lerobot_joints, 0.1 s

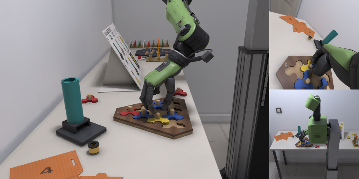R joints -29 46 104 -69 93, 295 -485 53, 0 -4 -100, 38 -92 4, 21, tips 15 29 124, 24 64 125, 6 65 125, -10 42 61. Torso joints 854. Base. Camera 923 -479 344, -93 -11 -35, -10 99 -4
{"j1.pos": -29.2, "j2.pos": 46.2, "j3.pos": 104.0, "j4.pos": -68.6, "j5.pos": 92.9, "grip.pos": 22, "thumb_x.pos": 14.7, "thumb_y.pos": 28.8, "thumb_z.pos": 124.2, "index_x.pos": 24.0, "index_y.pos": 64.5, "index_z.pos": 125.1, "middle_x.pos": 6.1, "middle_y.pos": 65.2, "middle_z.pos": 125.1, "ring_x.pos": -9.9, "ring_y.pos": 42.2, "ring_z.pos": 60.7, "t1.pos": 854.4, "forward.pos": 0.0, "left.pos": 0.0, "turn_left.pos": 0.0}

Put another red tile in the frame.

{"j1.pos": -35.4, "j2.pos": 49.8, "j3.pos": 112.3, "j4.pos": -76.6, "j5.pos": 102.8, "grip.pos": 23, "thumb_x.pos": 14.9, "thumb_y.pos": 28.7, "thumb_z.pos": 124.2, "index_x.pos": 23.9, "index_y.pos": 65.7, "index_z.pos": 125.1, "middle_x.pos": 6.3, "middle_y.pos": 65.7, "middle_z.pos": 125.1, "ring_x.pos": -9.9, "ring_y.pos": 41.0, "ring_z.pos": 64.2, "t1.pos": 854.3, "forward.pos": 0.0, "left.pos": 0.0, "turn_left.pos": 0.0}
